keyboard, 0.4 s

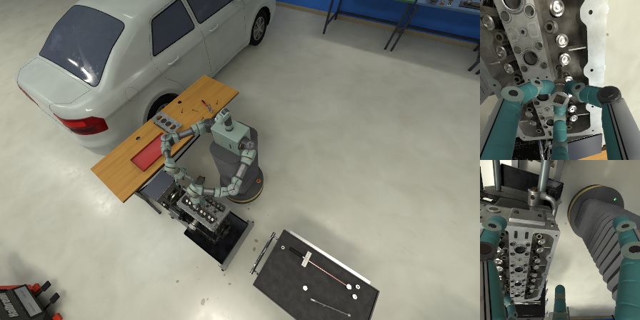R -585 1483 695, 14 99 5, 75 -14 65, 142, tips 0 -82 146, 71 41 147, -71 41 147. L -460 1529 480, -8 99 -15, -24 -17 -96, 17, tips 0 16 146, 15 -8 145, -14 -9 145. Base. Camera 2515, -7 87 49, 100 9 0

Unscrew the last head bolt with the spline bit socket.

L> f3 i1 q1 x15
